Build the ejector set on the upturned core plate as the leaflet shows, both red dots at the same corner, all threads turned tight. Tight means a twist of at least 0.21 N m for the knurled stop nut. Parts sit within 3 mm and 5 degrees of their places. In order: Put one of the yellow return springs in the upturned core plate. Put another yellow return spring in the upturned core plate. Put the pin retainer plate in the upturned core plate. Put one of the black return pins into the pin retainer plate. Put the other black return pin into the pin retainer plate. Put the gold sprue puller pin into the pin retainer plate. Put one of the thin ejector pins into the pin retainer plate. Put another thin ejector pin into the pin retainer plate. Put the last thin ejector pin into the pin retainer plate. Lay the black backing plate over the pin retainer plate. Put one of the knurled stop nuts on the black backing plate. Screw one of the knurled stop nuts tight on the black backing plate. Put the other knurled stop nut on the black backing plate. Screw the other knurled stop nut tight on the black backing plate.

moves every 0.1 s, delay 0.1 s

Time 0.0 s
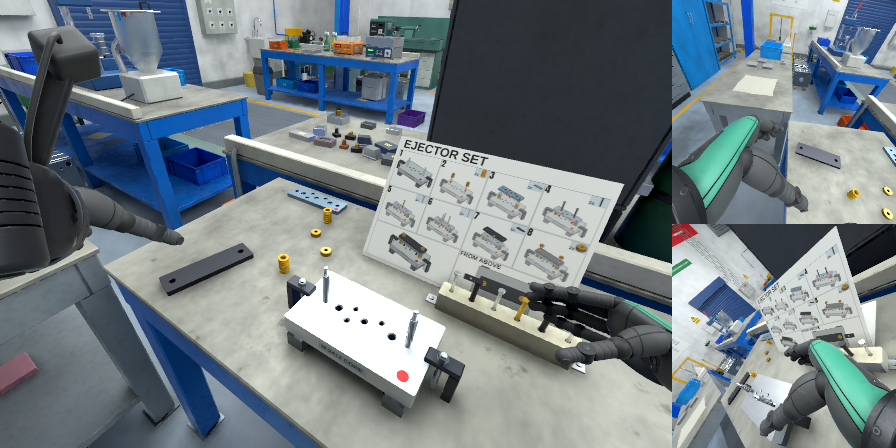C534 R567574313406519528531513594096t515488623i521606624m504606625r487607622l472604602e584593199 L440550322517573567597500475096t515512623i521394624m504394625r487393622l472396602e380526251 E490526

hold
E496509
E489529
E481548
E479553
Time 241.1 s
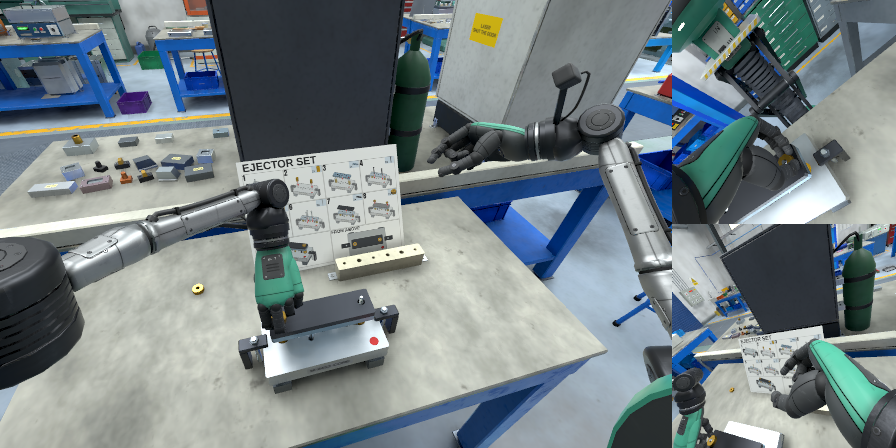C540 R547565373417555486484500599016t515525624i515568625m506544574r490540566l478539560e595580281 L471622330501600500498500600008t523465622i523445623m506438624r490457556l478458551e435551288 E485539

L505497499500513502500t495481493i499505499
hold
Li499506498m500512495
Lt496486494
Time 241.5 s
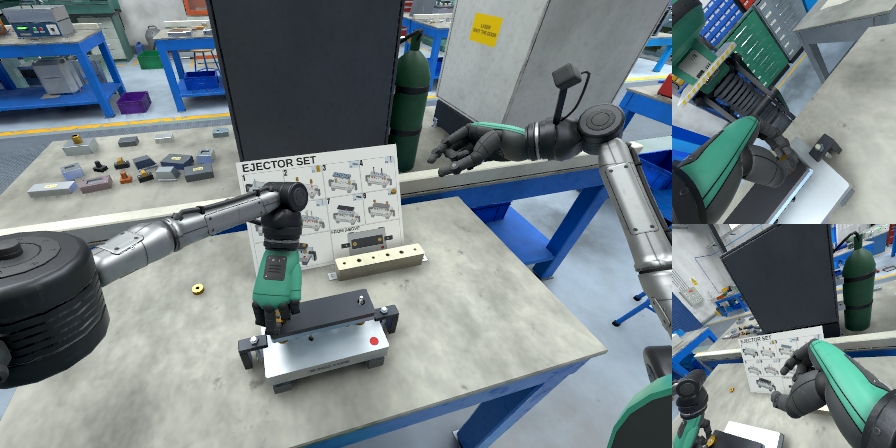C540 R547565373417555486484500599016t515525624i515568625m506544574r490540566l478539560e595580281 L471622330500600500509500600001t526459621i523446623m506440624r490457556l478458551e437551288 E485539

L505498500500500500500t494494498i500500499m500506498r500501502l500501501
L505498500500499500500t492509502i501489502m500495500r500501503l501502505
L505498500500498500500t490520503i501484502m500489500r500502508l501503506
L504498500500497500500t490522503i501484502m500488500r500501505l501502506
L504500500501494500500t488522503
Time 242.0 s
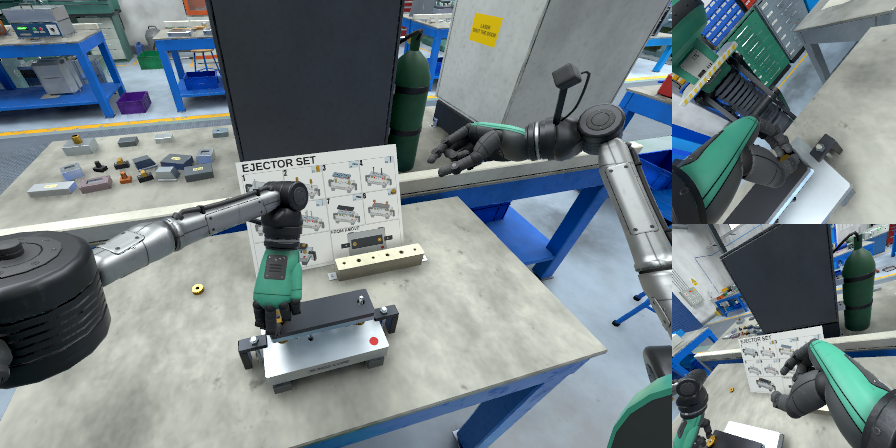C540 R547565373417555486484500599016t515525624i515568625m506544574r490540566l478539560e595580281 L472621330501600499506501600028t523473623i524431625m506430625r490460563l479461557e437551288 E485539

L502501500500488501500t487514501r500500502
L499500501500477501500t495503500i500499500l500500502
L499500500501466500500t500496500r500500502
L499500499500461500500t503494500m500501500r500500502
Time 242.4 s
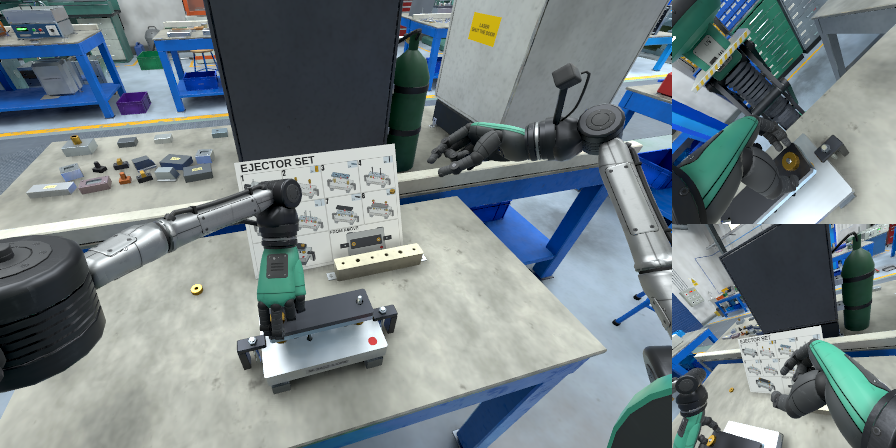C540 R547565373417555486484500599016t515525624i515568625m506544574r490540566l478539560e594580281 L472622330500600500481500598042t512484624i524427625m506427625r490460564l478461559e430553287 E485539

L499499500500460500500
L500499500500460500500
L501499500500463500500e463503485
L500500500500477500500
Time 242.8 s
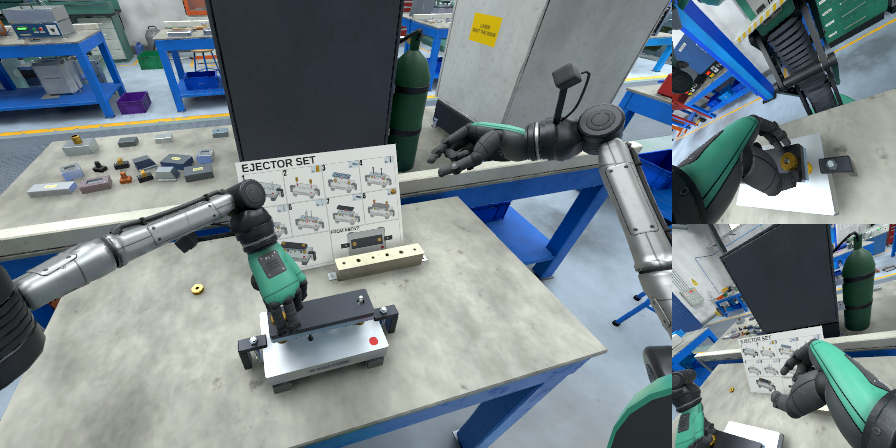C540 R547565373417555486484500599016t515525624i515568625m506544574r490540566l478539560e594581281 L472621331500600499430500571037t515479624i524427625m506427625r490460566l478461560e415556281 E485539

hold
L500499500
hold
Lt500497500i500502500m500502500
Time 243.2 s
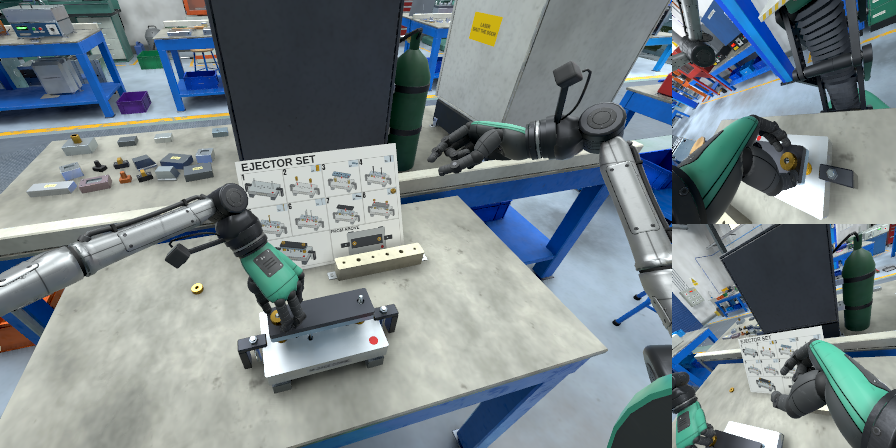C540 R547565373417555486484500599016t515525624i515568625m506544574r490540566l478539560e594580281 L472621331500600499421500561037t515479624i524427625m506427625r490460566l478461560e413555280 E485539

L501500501500501500500t500495500i500504500m500504500
L502500501500502500500i500504500
L502500501500502500500t500495500i500504500m500504500
Lt500500499i500504500m500504500
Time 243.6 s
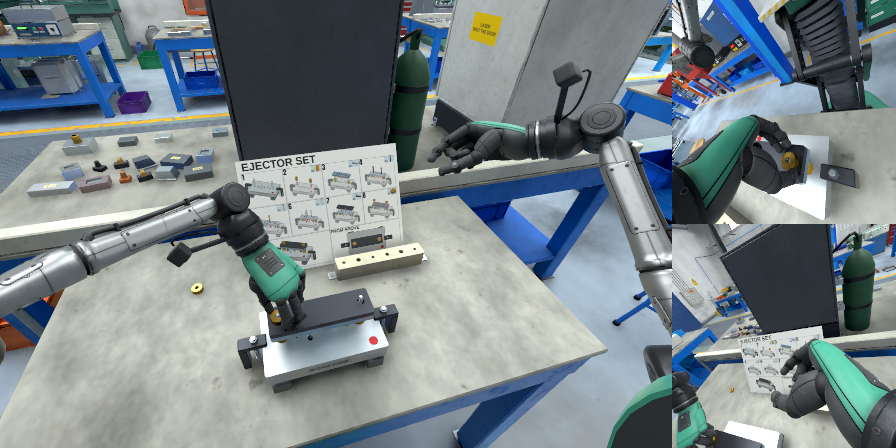C540 R547565373417555486484500599016t515525624i515568625m506544574r490540566l478539560e595580281 L473621331500600499422500563030t515477625i524431625m506431625r490460566l478461560e415555281 E485539

Li500504500m500504500
Li500504500m500504500
Li500504500m500504500
Lt500501500i500504500m500504500
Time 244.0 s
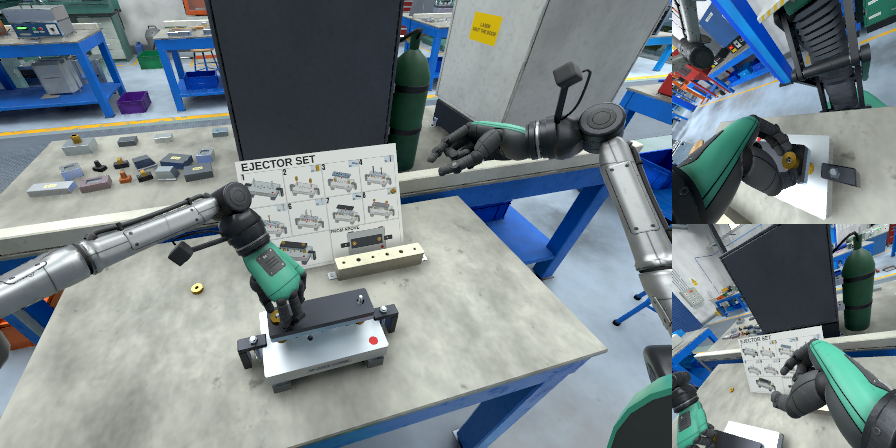C540 R547565373417555486484500599016t515525624i515568625m506544574r490540566l478539560e594580281 L473621331500600499422500563025t515477624i524437625m506437625r490460566l478461560e415555281 E485539

Li500505500m500504500
Li500505500m500504500
Lt500496500i499502499m500501499
Lt501484497i498506497m500505497r500500498l501499498
Lt502474493i498511495m500510495r500500497l501500497
L500500500500501500500i498512496r500500497l501500497
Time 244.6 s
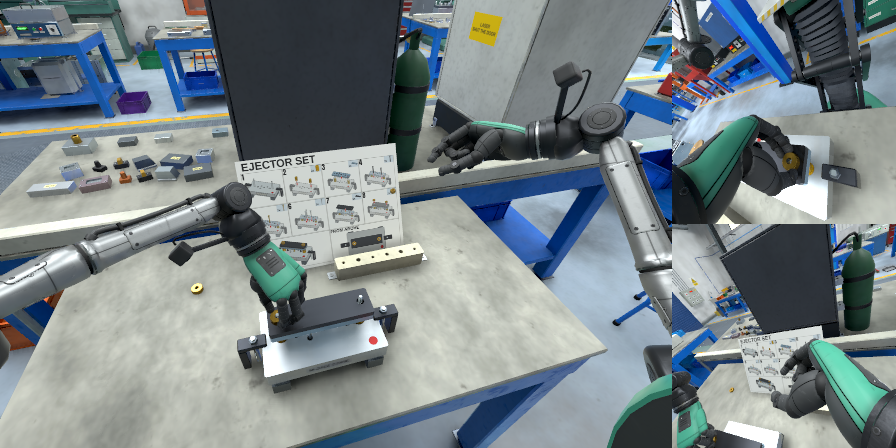C540 R547565373417555486484500599016t515525624i515568625m506544574r490540566l478539560e594580281 L473621331500600499422500563021t515476624i523439625m506440624r490460565l479461559e415555281 E485539

Lt502483496i498510497m500508497r500500497l501500497
L500499499500502500500i498510497r500500497
L499499499500508500500r500500497l500500498
L499500499500514500500r500500497l500500498
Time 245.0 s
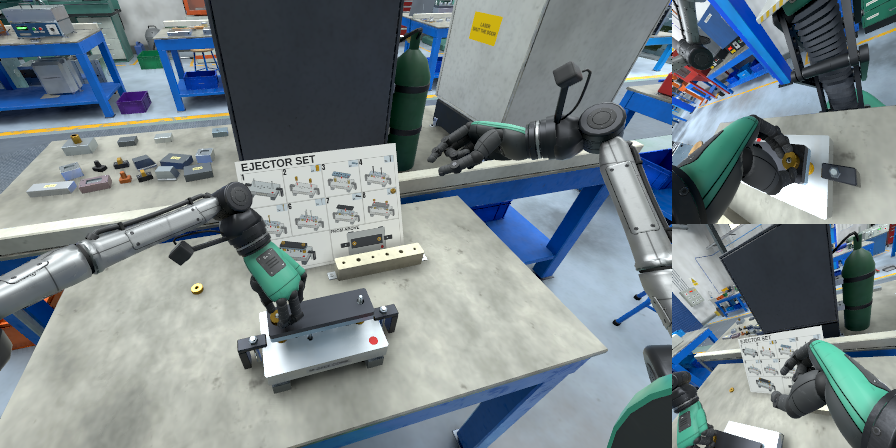C540 R547565373417555486484500599016t515525624i515568625m506544574r490540566l478539560e594580281 L473621331500600499424500565020t515475624i523439625m506440625r490460561l479461555e416555282 E485539

L498500499500518500500
L498499499500519500500t501481494m499508496r500499497l500499498
L498499498500519500500t500478494i498512496m499509496l500499498
L497500498500519500500t499476492i498513495m500510495
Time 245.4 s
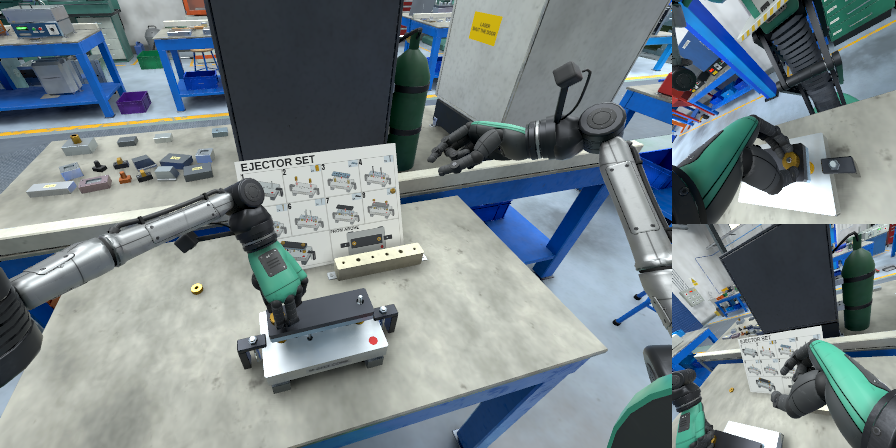C540 R547565373417555486484500599016t515525624i515568625m506544574r490540566l478539560e594580281 L473621331500600500444500583019t518474624i524439625m506441624r490459558l479460553e423555284 E485539

L497500498500519500500t498475492i498514495m500510495r500499499l500499499
L496500498500519501500t496475491l500499499
L495500498500519501500r500499499l500499499e515494505
L495500498500519501500t493475492r500499499e513493504
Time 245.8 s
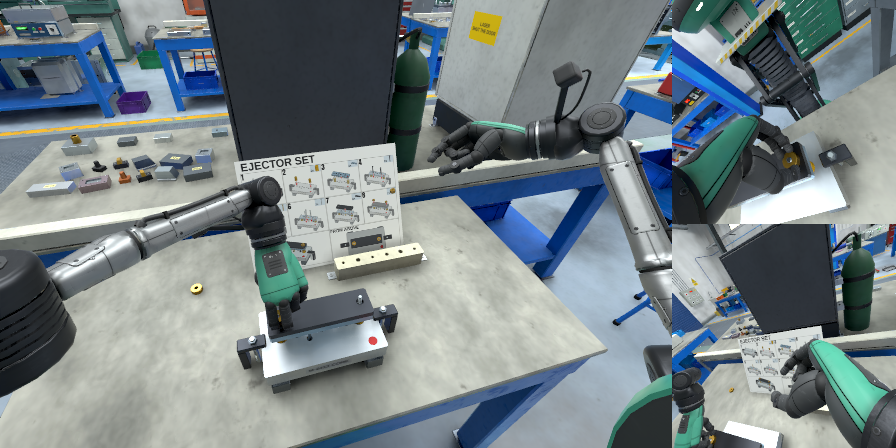C540 R547565373417555486484500599016t515525624i515568625m506544574r490540566l478539560e594580281 L472621330500600500469500595018t521474624i524439625m505442624r490458557l478459551e429553286 E485539

L495500498500519501500
L494500499500519501500
L494500499499519501500t491475491m501508496r499499500
L493500499500518501500
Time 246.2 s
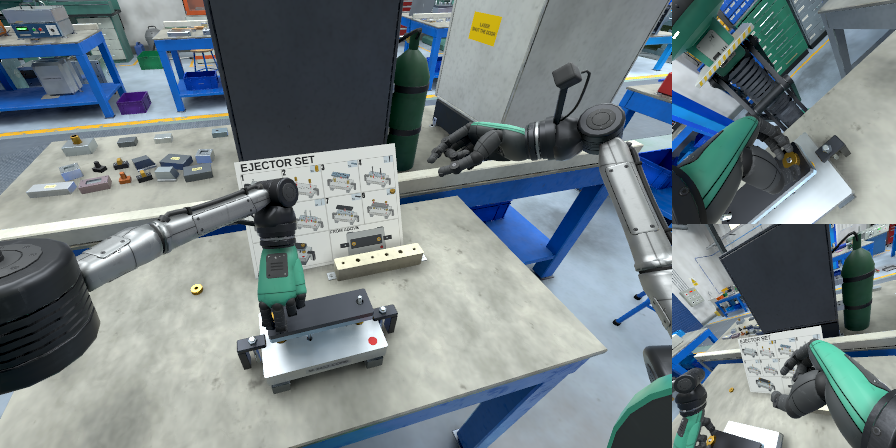C540 R547565373417554486484500599016t515525624i515568625m506544574r490540566l478539560e594580281 L472621330501600500496500600018t521474624i524439625m505442624r490458556l478458551e435552288 E485539

L493500499500512501500t489475491
L498500499t492476491i499509496m500512494
Li499506497m500513494
Li500501500m500514494
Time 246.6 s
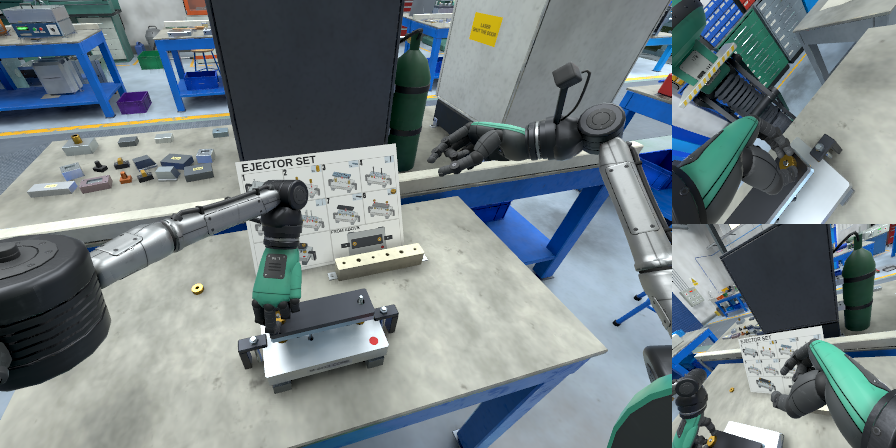C540 R547565373417555486484500599016t515525624i515568625m506544574r490540566l478539560e595580281 L471621331500600500509500600014t514473624i523448622m506439625r489457556l478458551e436552288 E485539

Lt497482494i500498501m500511495
L505502499500499499500t499495499i500499500m499504498
L506504500500498499500t501505501i500500499m499499500
L506504500500498500500t501506501i500500499m499497501
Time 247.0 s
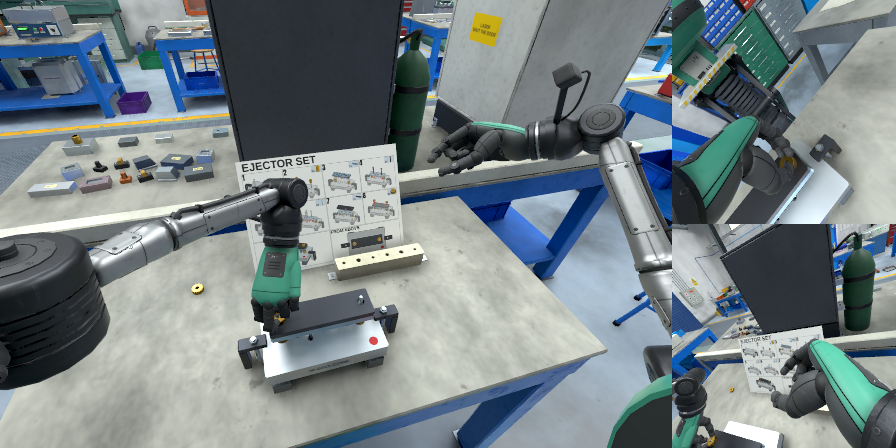C540 R547565373417555486484500599016t515525624i515568625m506544574r490540566l478539560e595580281 L471620331500600500509500600010t514469622i523447622m506440624r489457556l478458551e436552288 E485539

L505504500500497500500t499507501i500499500m500496501
L504504501500494500500t499507501i500499500m500496501
L503504501500488499500t498511502i500492501m500493501r500501501l500501501
L503504500500477499500t498516502i500483502m500491500r500500503
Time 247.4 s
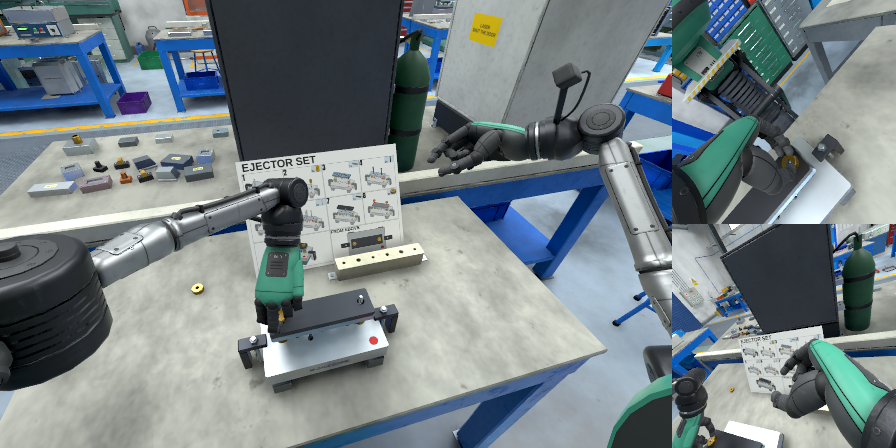C540 R547565373417555486484500599016t515525624i515568625m506544574r490540566l478539560e594580281 L472620331499600500502500600015t516470622i524444622m506435625r489457556l478458551e435552288 E485539

L503504500500466500500t498518502i501480502m500493500r500502506l501502505e478505495
L502502501500461500500t499511501i500488502r500501503l501501504e470504493
L501499501500460499500t500498500i500498501r501503504
L501499499500459499500t501493500r501502504l501501503
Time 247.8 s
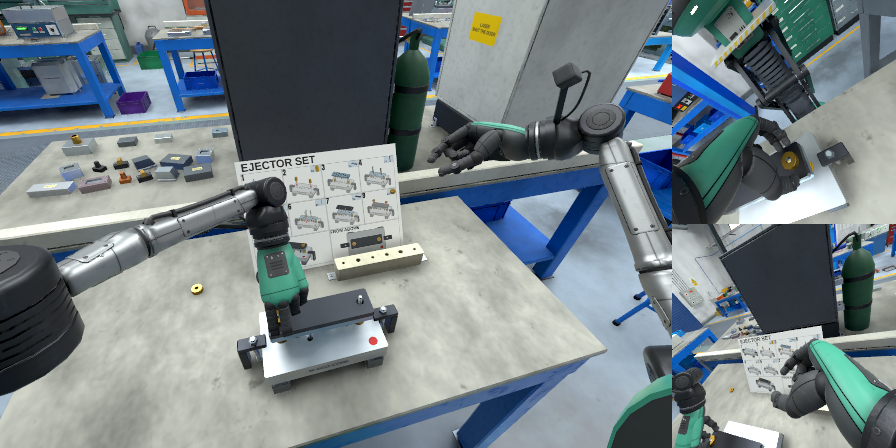C540 R547565373417555486484500599016t515525624i515568625m506544574r490540566l478539560e594580281 L472621331499600500454500589045t514487624i524425625m506427625r490459561l478460555e424554285 E485539

L501499499500462499500e463504484
L500499500500476499500r500500502l501501502
Ll500500502
Lr499499501
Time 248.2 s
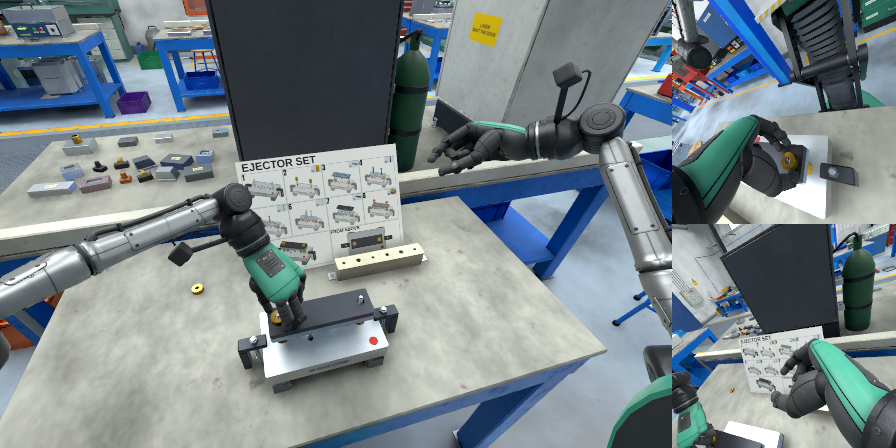C540 R547565373417555486484500599016t515525624i515568625m506544574r490540566l478539560e595580281 L473622331500600500421500561037t515480624i524427625m506427625r491461565l479462558e414556281 E485539

L501499500
Lt500498500i500503500m500502500
L501499501500501500500t500496500i500505500m500505500
L502500502500502500500t500496500i500505500
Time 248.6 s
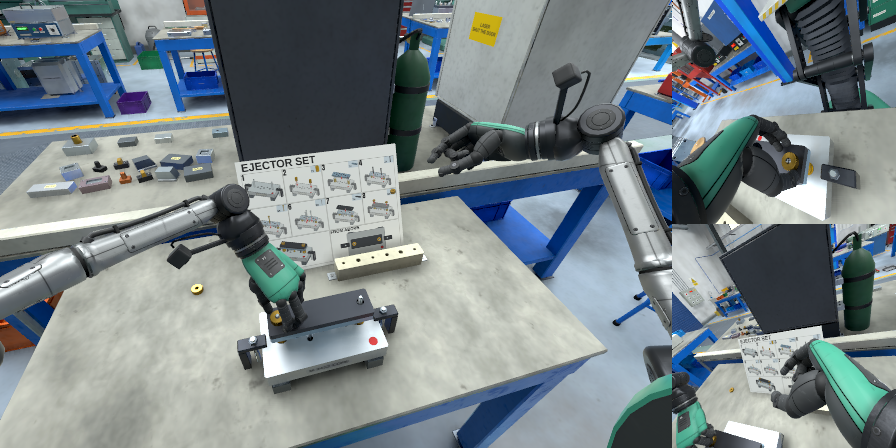C540 R547565373417555486484500599016t515525624i515568625m506544574r490540566l478539560e594580281 L473621331500600499421500561035t515479624i524429625m506428625r490460566l479461559e414556281 E485539

L502500501500502500500t500496500i500505500m500505500
Lt500501500i500505500m500505500
Li500505500m500505500
Li500505500m500505500
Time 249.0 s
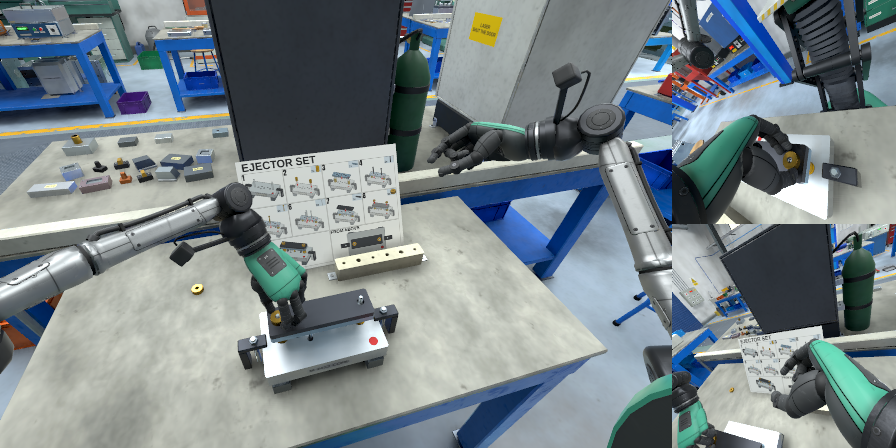C540 R547565373417555486484500599016t515525624i515568625m506544574r490540566l478539560e594580281 L473621331500600499422500563027t516477624i524436625m506435625r490460566l479461559e415556281 E485539

Li500505500m500505500
Li500501500m500505500
Lm500505500
Lm500505500
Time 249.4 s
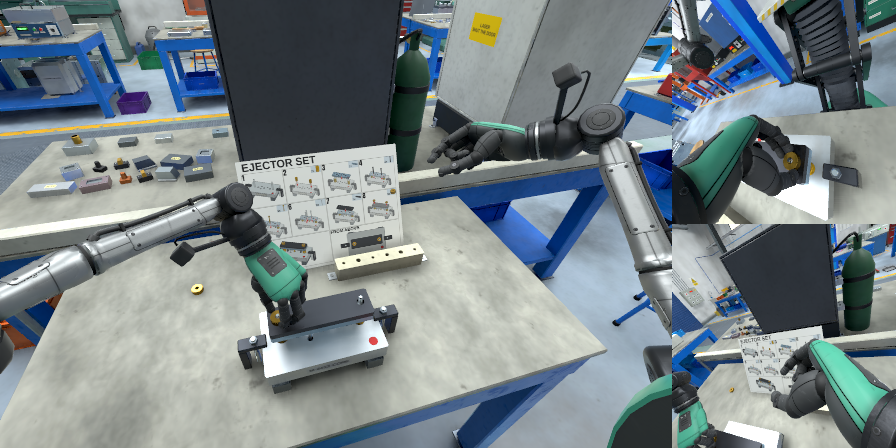C540 R547565373417555486484500599016t515525624i515568625m506544574r490540566l478539560e594580281 L473621331500600499422500563023t515478624i524438626m506441625r490460566l479461559e415556281 E485539

Lt500494499i499504499m500502499
Lt501482496i498510497m500506496r500500498l500499498
Lt502471491i498515495m499511493r500500497l501500497
Lt502476494i498512496m499510495l501499497
L500499500500501500500t501479494i498511496m500509496r500500497l501499497
L500499500500502500500r500500497
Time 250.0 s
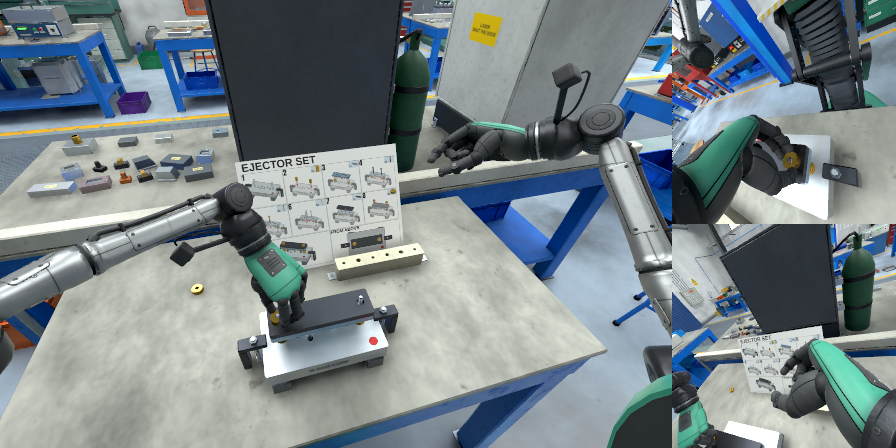C540 R547565373417555486484500599016t515525624i515568625m506544574r490540566l478539560e594580281 L473621331500600499422500563019t515475624i524440625m505443625r490460563l479460556e415556281 E485539

L500500500500508500500l500500498
L499500499500515500500r500499497l500500498
L498500499500518500500t501476493i498513495m499511495l500500498
L498500498500519500500t500473491i497515494m499512494r500499497l500499498
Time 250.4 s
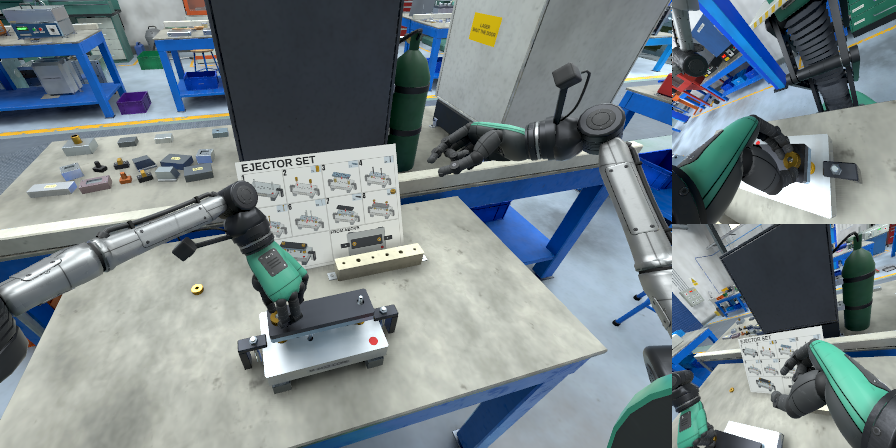C540 R547565373417555486484500599016t515525624i515568625m506544574r490540566l478539560e594580281 L473621331500600499433501574019t517475624i524439626m506443625r490460559l479460554e420555283 E485539

L497499498500519500500t500470489i497517493m499513493l500499498
L496499498500519501500r500499498
L496499498500519501500t500471490m500511494l500499499
L495499498500519501500r500499499
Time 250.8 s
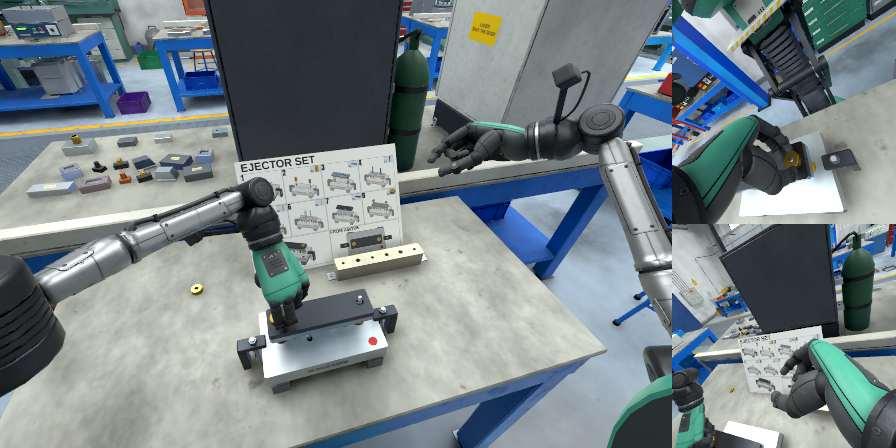C540 R547565373417555486484500599016t515525624i515568625m506544574r490540566l478539560e594580280 L473621331501600500456501590017t517474624i523439626m505445624r490459557l478459551e427555285 E485539

L494499498500519501500e513494505
L493499498500519501500e512493504
L492499498500519501500t497471490i498518493m500508495r500499499
L491499499500519501500
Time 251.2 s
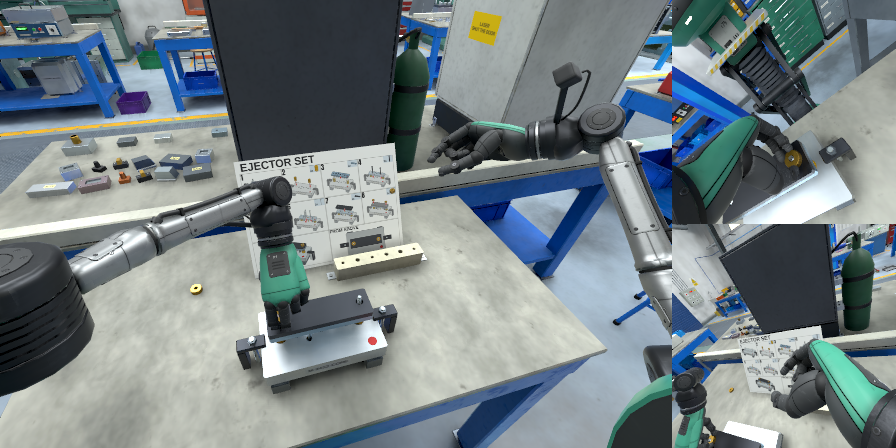C540 R546565373417554486484500599016t515525624i515568625m506544574r490540566l478539560e594580280 L473621330501600500482500598017t519474624i523438626m506447624r490458556l478458551e433553287 E485539

L490499499500519501500
L489499500500517501500t503474490i497519492m500505497
L489499501500511501500t508475491i496524491m499507498
Lt509482493i496520493m499509496
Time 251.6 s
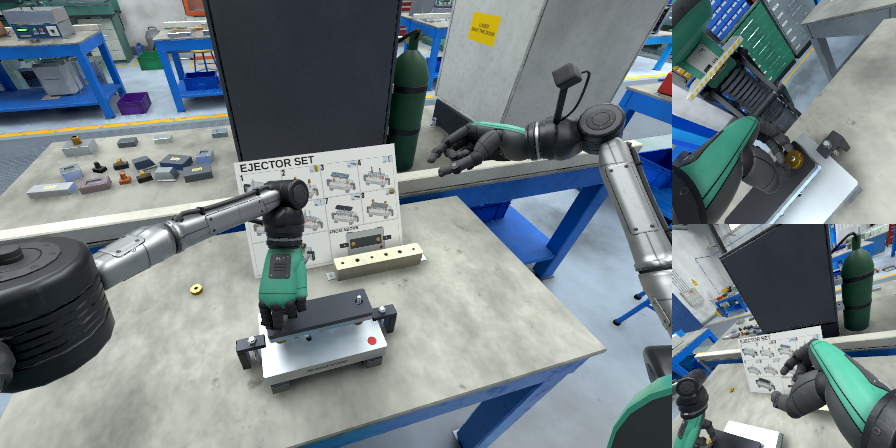C540 R546565373417554486484500599016t515525624i515568625m506544574r490540566l478539560e593580281 L473621330502600499508501600001t508461620i525440625m506451621r490457555l478458551e436552288 E485539

Lt509480493i494518494m499509496
Lt510483495i492513496m500506497r499500500
Lt510487497i496513496m502504498r499500501
L495503504501498502500t510494499i498506498m503499500r500501502l500501501
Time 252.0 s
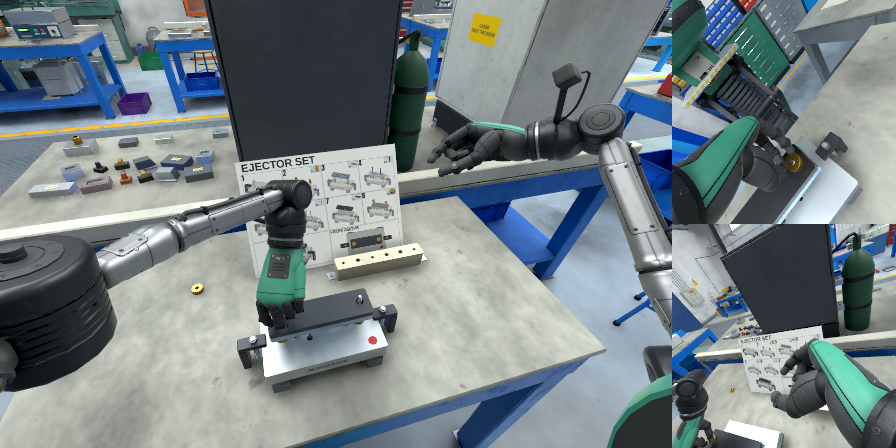C540 R547565373417555487484500599016t515525624i515568625m506544574r490540566l478539560e594580281 L473621330501600499510501599000t506462621i524443626m503452623r490457556l478458551e437552288 E485539

L496503504501497502500t508507502i500493500m501487502r500502506l501502505
L495504504501497501500t507517503i500488500m501480502r501503506l501503506
L494503503501496500500t507519503i500487499m501481502r500501507l501502506
L495503502500493500500t509520503i499490499m501487501
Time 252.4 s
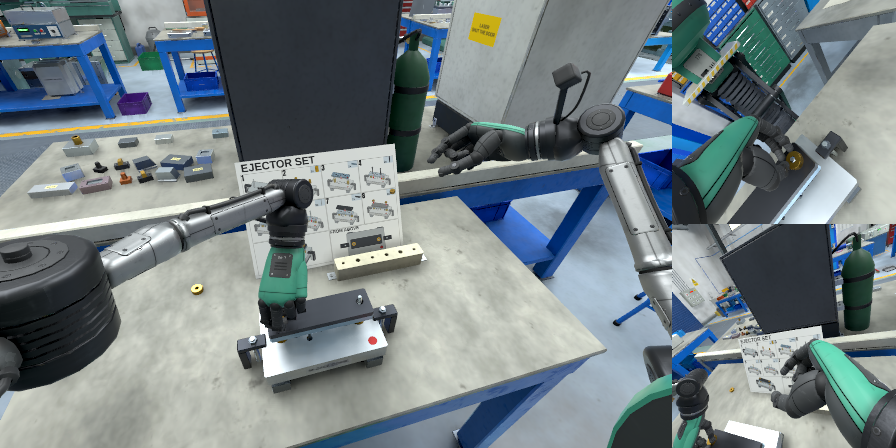C540 R547565373417555486484500599016t515525624i515568625m506544574r490540566l478539560e594580281 L473620331500600499508501600016t508465621i524433626m506436625r490460562l479461556e437552288 E485539

L499503501500488500500t508516502i499496499r500499503
L502501500500477501500t503505500r500500502l500500501
L501500499500466501500t499498500r500500501e475502496
L500499499501461500500t498495500
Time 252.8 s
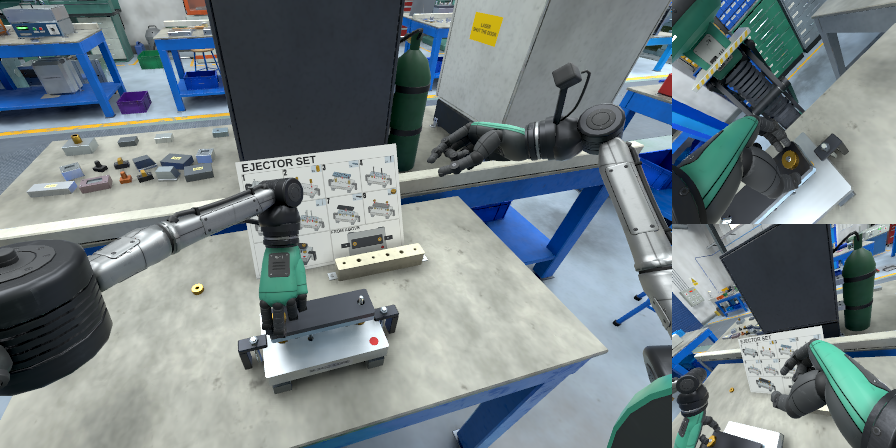C540 R547565373417555486484500599016t515525624i515568625m506544574r490540566l478539560e594580281 L473622331499600499481501598042t517484624i523427625m506427625r490460566l479461559e432553287 E485539

L499499500501461500500t498496500
L500499500500461499500
L501500500500463499500
L500499500500476499500
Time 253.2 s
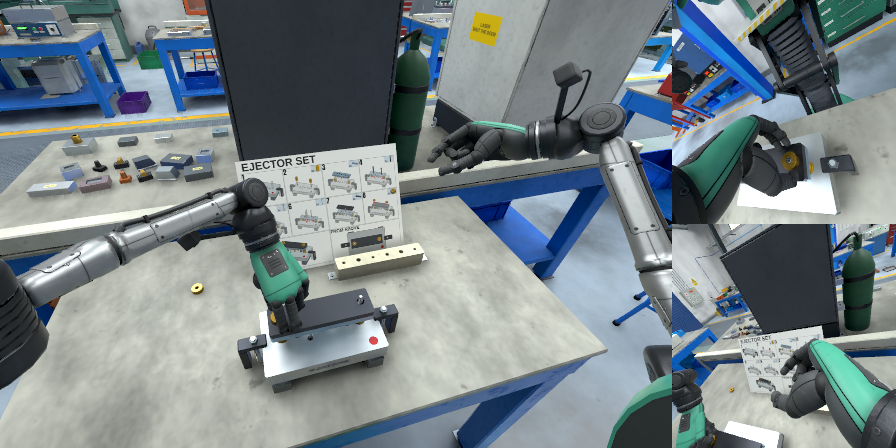C540 R547565373417555486484500599016t515525624i515568625m506544574r490540566l478539560e595580281 L473621331499600499430500572037t515480624i523427625m506427625r490460566l479461559e416556281 E485539

Le491498497
hold
hold
L500501500500500500500
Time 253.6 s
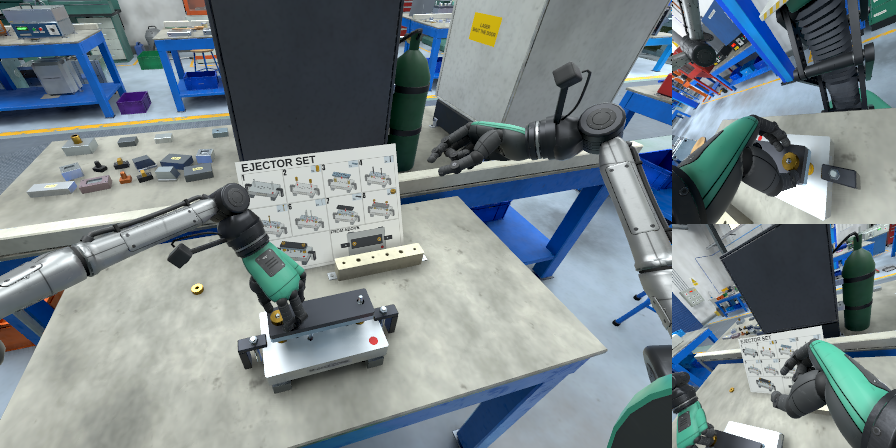C540 R547565373417555486484500599016t515525624i515568625m506544574r490540566l478539560e594580281 L473621331500600499421500561037t515479624i523427625m506427625r490460566l479461559e414556281 E485539

L500500500
L500500500500501500500t500496500i500504500m500505500
L501499501500502500500
L501499502500502500500t500496500i500504500m500505500
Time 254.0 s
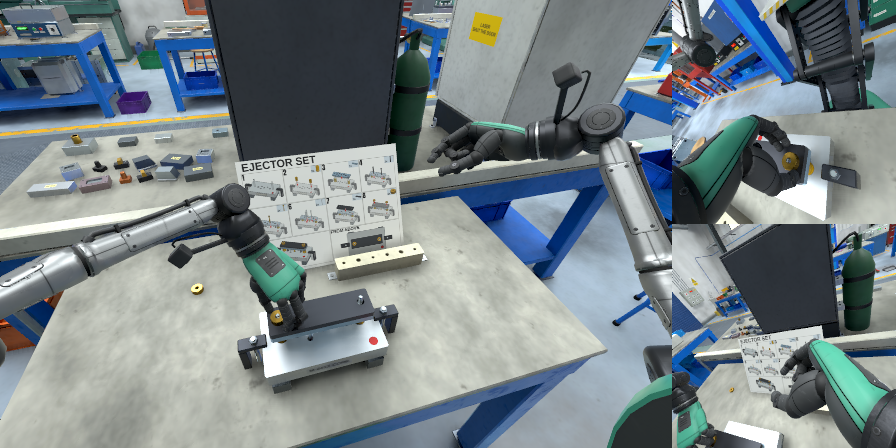C540 R547565373417555486484500599016t515525624i515568625m506544574r490540566l478539560e595580281 L473621331500600499421500562033t515478624i523429625m506430625r490460566l479461559e415556281 E485539

L501500501t500501500i500504500m500505500
L501500500500501500500i500504500m500505500
Li500504500m500505500
Li500504500m500505500
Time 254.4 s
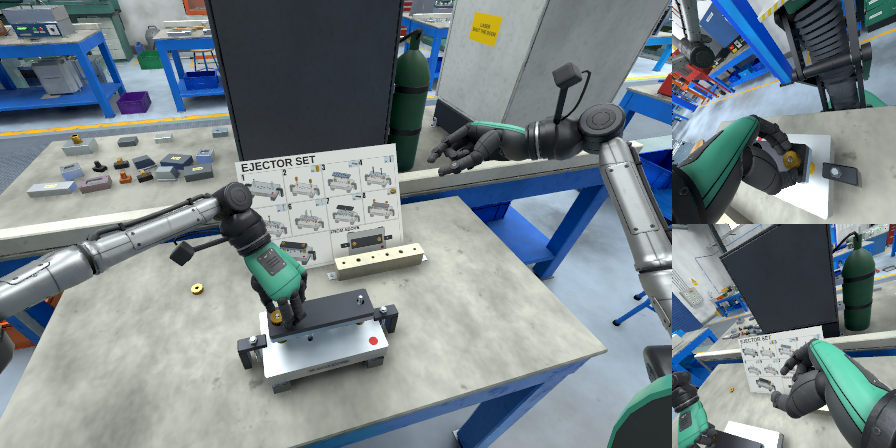C540 R547565373417555486484500599016t515525624i515568625m506544574r490540566l478539560e594580281 L473621332500600499423500563027t515478624i523434625m506436625r490460566l479461559e415556281 E485539

Li500504500m500505500
Li500504500m500505500
Li500499500m500506500
Lt500493499i500502499m500503498
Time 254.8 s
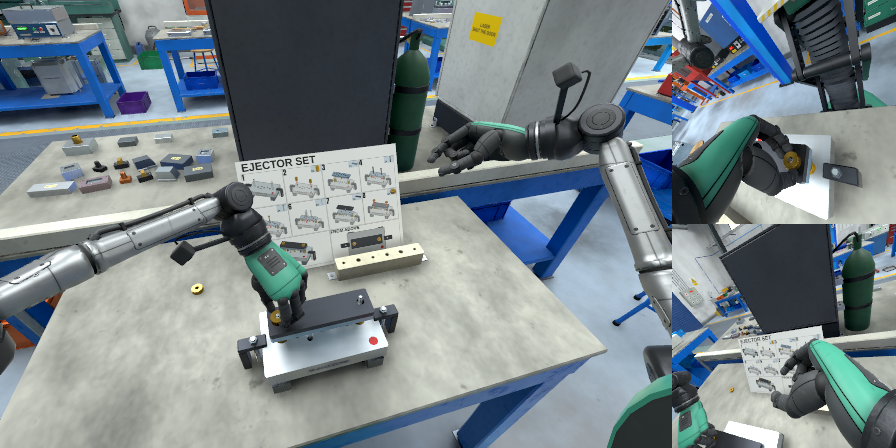C540 R547565373417555486484500599016t515525624i515568625m506544574r490540566l478539560e594580281 L473621332500600499423500563023t515478624i524437625m506442626r490460566l479461559e415556281 E485539

Lt501483496i499507498m499507496r500500497l500499498
Lt501481496i499508498l501500497
Lt502480495i499509497m499509495r500500497l501499497
Lt502480494i498510496m500510495r500500497l501499497
Lt502479494i498513496m500511495r500500497
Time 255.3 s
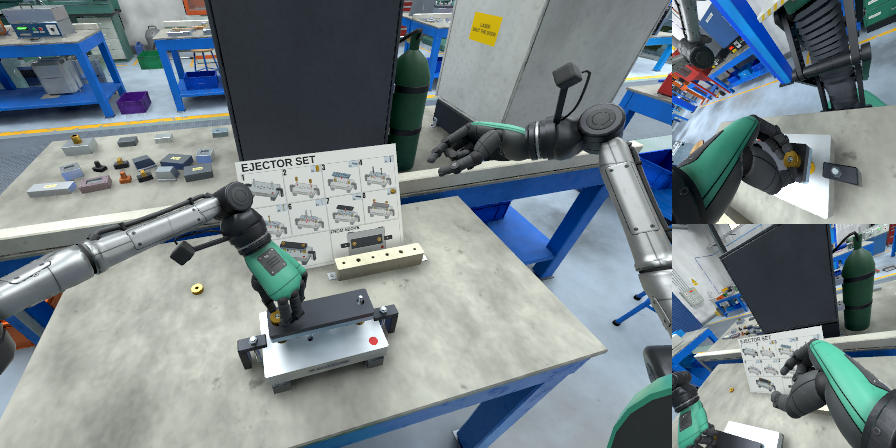C540 R547565373417555486484500599016t515525624i515568625m506544574r490540566l478539560e594580281 L473621332500600499422500563019t515474624i524438625m505443625r490460563l479461556e415556281 E485539

L500499498500505500500m500510496r500500497l500500498
L499499498500512500500t502475492i498514495m500511495r500500497l500500498
L498500498500517500500t502472490i498515494m499512494l500500498
L497500497500519500500t501469489i497516494m499512494r500499497l500499498
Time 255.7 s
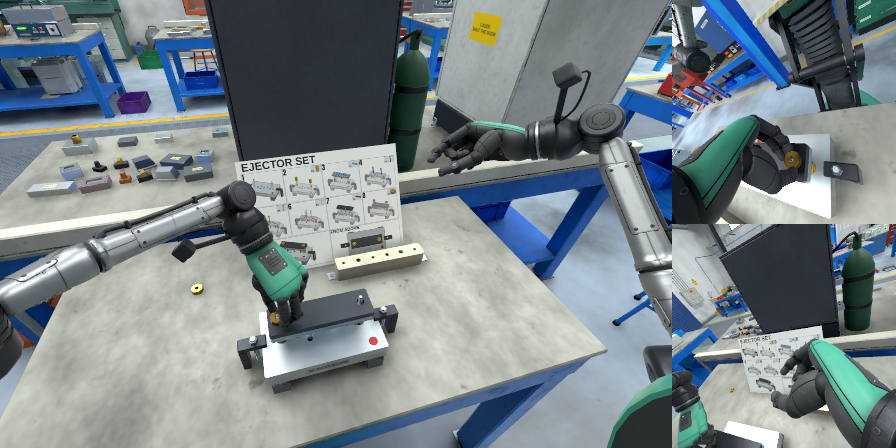C540 R547565373417555486484500599016t515525624i515568625m506544574r490540566l478539560e594580281 L474621332500600500430501571018t517475624i524438625m506445625r490460559l479460553e419555283 E485539

L496499497500519500500t499469489i497517494
L496499497500519501500l500499499
L496500497500520501500i497518493r499499499l500499499
L495500497500520501500
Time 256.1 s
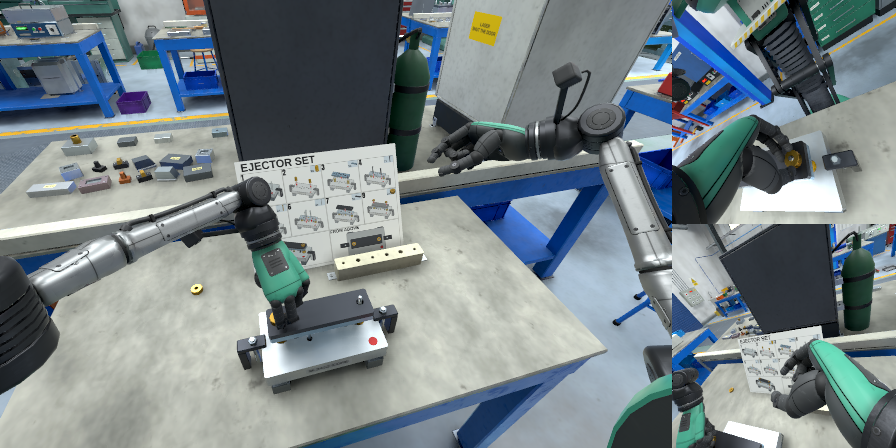C540 R547565373417555486484500599016t515525624i515568625m506544574r490540566l478539560e594580280 L473621331501600500452500588015t514472624i523438626m505447624r490459557l478459551e426555285 E485539

L494500497499519501500i498519492m501508495r500498499
L493500497499519501500
L491500498500519501500t504473490i498519492m500505497e511494504
L490500498500519501500t508473490i497518494m499509496e509494503
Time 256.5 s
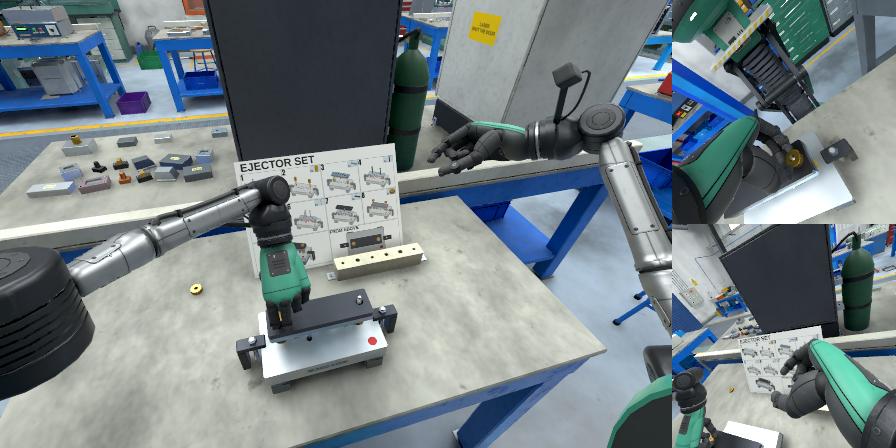C540 R546565373417554486484500599016t515525624i515568625m506544574r490540566l478539560e594580281 L473621331501600500479501598002t509462621i524439625m506452621r490457556l478458551e432553287 E485539

L489502500500519501500e510496503
L489503501500519501500
L490504502500515502500
hold
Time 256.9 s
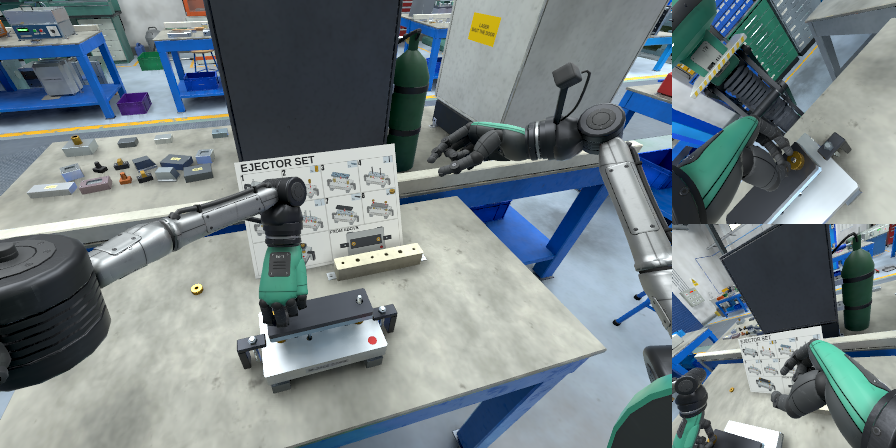C540 R546565373417554487484500599016t515525624i515568625m506544574r490540566l478539560e594580281 L473620330501600499506501600000t510464622i522444624m504454621r490457556l478458551e436552288 E485539

hold
hold
L492504503t507480492i499511496m501504497r499500501l500500501
L494504503501498501500t506495498i501499499m501492501r500501502l500500503
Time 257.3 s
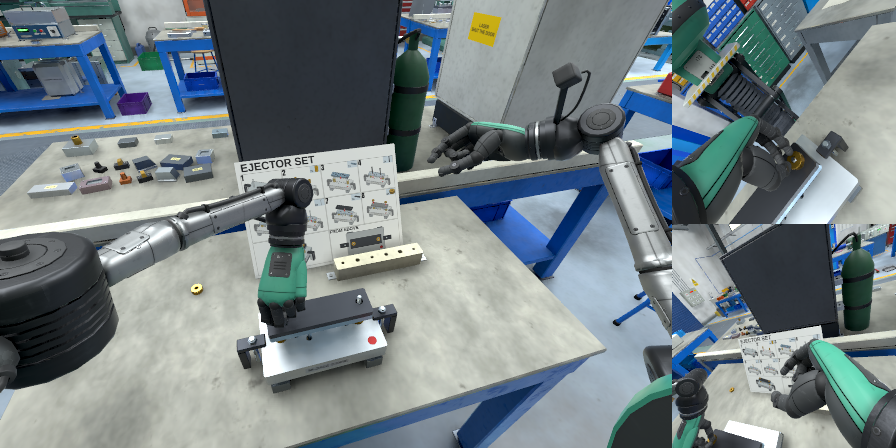C540 R546565373417554486484500599016t515525624i515568625m506544574r490540566l478539560e594580281 L473620330501600499509501600000t510464622i522444624m504454621r490457556l478458551e437551289 E485539

L494505503501497501500t505512502i501486501m501480503r500502505l501502506
L494504503501496501500t505519502i501484501m501477503r500502508l501502506
Lt505523503i501480502m501478504
L497504500500499500500t505520502m501482502r500501505l500501503
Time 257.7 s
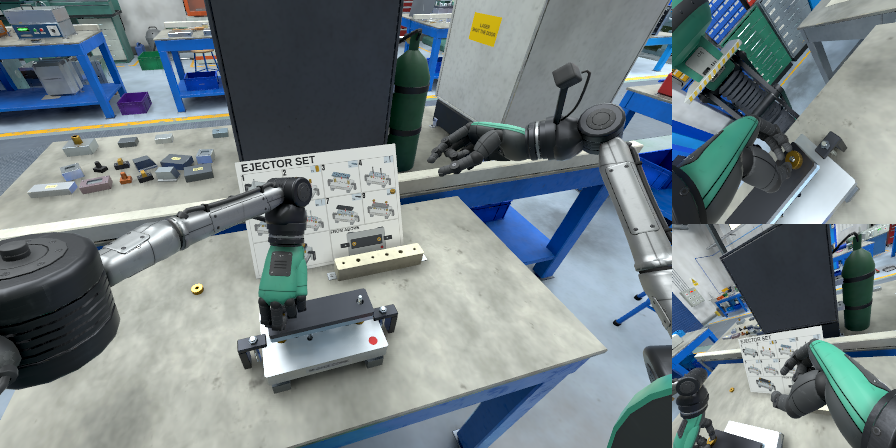C540 R547565373417555486484500599016t515525624i515568625m506544574r490540566l478539560e594580281 L473621331500600500505500600028t514475623i524430625m506433624r490459563l479460557e437552288 E485539

Lt501506500i500496500m500493500r500500502
Lt499499500m500498500r500500501
Lt499496500
hold
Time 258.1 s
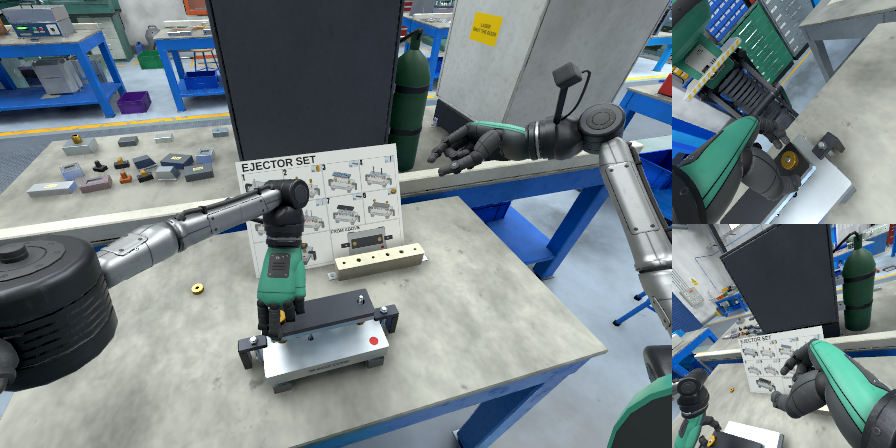C540 R547565373417555486484500599016t515525624i515568625m506544574r490540566l478539560e594580281 L472621331500600500505500600047t515485624i524423625m506423625r490460566l478461559e437552288 E485539

L500500500500498500500t500495500i500504500m500504500
L500500500500496500500t500492499m500503499r500500499
L500500500500489500500t500499500i500501500m500502500r500500501
L501499500500480500500t500495500i500503500m500503500r500501500
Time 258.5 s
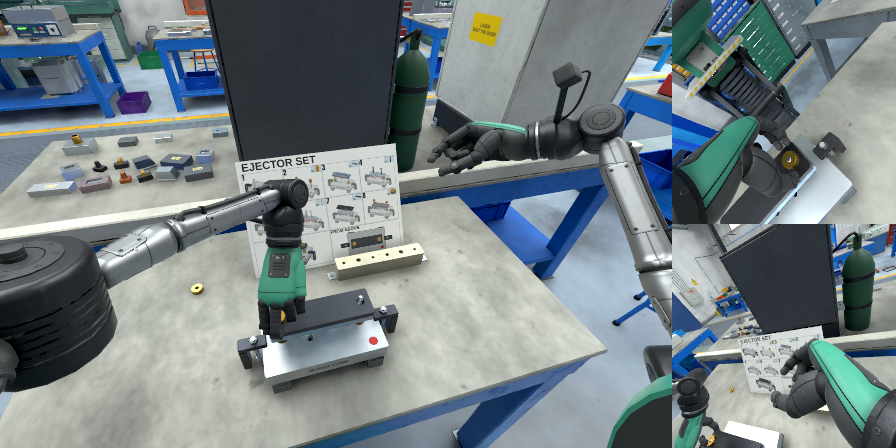C540 R547565373417555486484500599016t515525624i515568625m506544574r490540566l478539560e594580281 L473621331500600500500500600037t515478624i524427625m506426625r490460566l478461559e436552288 E485539

L500499500500469500500t501487498i499507499m500507499r500500498l501499498
L500500500500459500500t500498500i500501500m500501500r500500499l501500500e465503492
L500500500500453500500t500505500r500500501l500500501
L500500499500450500500
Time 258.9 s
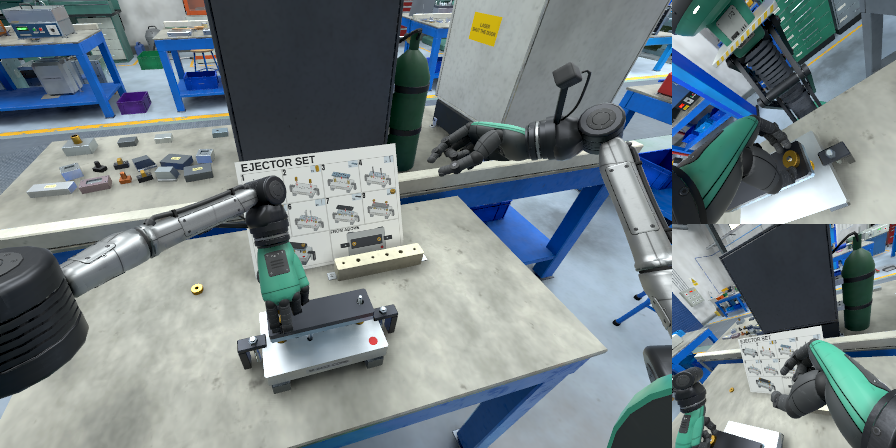C540 R547565373417555486484500599016t515525624i515568625m506544574r490540566l478539560e594580281 L473621331499600500451500587030t515475624i523430625m506430625r490460565l479461559e423554284 E485539

L500499499501461499500i500498500
L500499499501481499500i500499500
L501500499500495499500m500499500
L501500500
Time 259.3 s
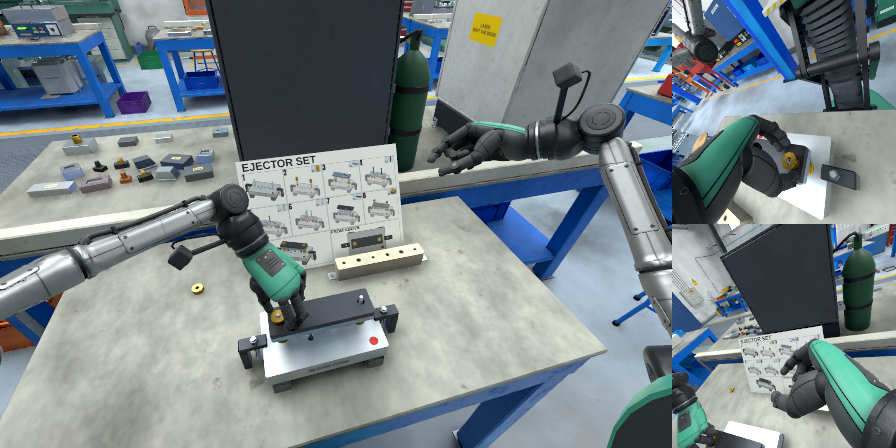C540 R547565373417555486484500599016t515525624i515568625m506544574r490540566l478539560e595580281 L473621331500600500418500557037t515480624i524427625m506428625r490460566l478461560e413556280 E485539

hold
L499500500500500500500t500499500
Lt500498500i500502500m500502500
L500499501500501500500t500496500i500504500m500504500
